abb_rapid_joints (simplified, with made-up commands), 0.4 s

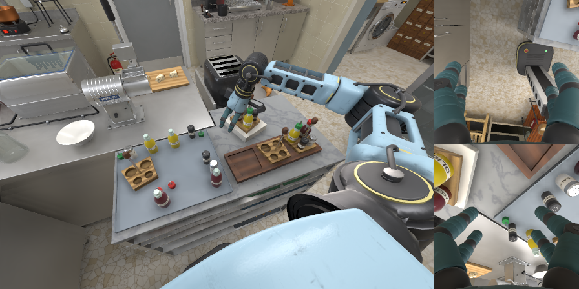R joints 69 72 -68 107 -95 79 89, 490 -313 180, 19 14 -97, -57 82 1, 72, tips 18 -44 131, 19 44 131, -19 43 131, -19 -44 131. L joints 10 120 7 116 -56 92 -64, 357 359 357, 0 0 -100, 0 -100 0, 112, tips 19 66 131, 19 -66 131, -19 -66 131, -19 66 131. Torso joints 800. Base. Head -30 52. Camera 117 -38 613, 53 -31 -79, -50 -87 0
T_ROB_R: MoveAbsJ [68.6,71.9,-67.8,106.9,-95.1,79.5,89.0], v10, fine, tool0;
T_ROB_R: g_MoveTo 71.8;
T_ROB_R: Set_thumb [18.4,-44.0,131.0];
T_ROB_R: Set_index [18.6,44.0,130.7];
T_ROB_R: Set_middle [-18.6,43.5,131.0];
T_ROB_R: Set_ring [-18.6,-43.7,130.9];
T_ROB_L: MoveAbsJ [10.5,119.8,6.9,116.5,-55.7,92.0,-63.9], v10, fine, tool0;
T_ROB_L: g_MoveTo 111.7;
T_ROB_L: Set_thumb [18.6,66.1,131.0];
T_ROB_L: Set_index [18.6,-66.1,131.0];
T_ROB_L: Set_middle [-18.6,-66.1,131.0];
T_ROB_L: Set_ring [-18.6,66.1,131.0];
Set_torso [800.4];
Set_base [0.0,0.0,0.0];
Set_head [-29.9,52.1];

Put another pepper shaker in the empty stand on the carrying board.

T_ROB_R: MoveAbsJ [72.7,41.6,-73.7,83.9,-109.8,84.1,126.8], v400, fine, tool0;
T_ROB_R: g_MoveTo 72.4;
T_ROB_R: Set_thumb [18.4,-44.7,130.5];
T_ROB_R: Set_index [18.6,44.3,130.7];
T_ROB_R: Set_middle [-18.6,43.9,131.0];
T_ROB_L: MoveAbsJ [10.7,119.7,6.7,116.6,-55.7,92.1,-63.9], v10, fine, tool0;
Set_base [0.0,0.1,0.0];
Set_head [-29.8,52.0];
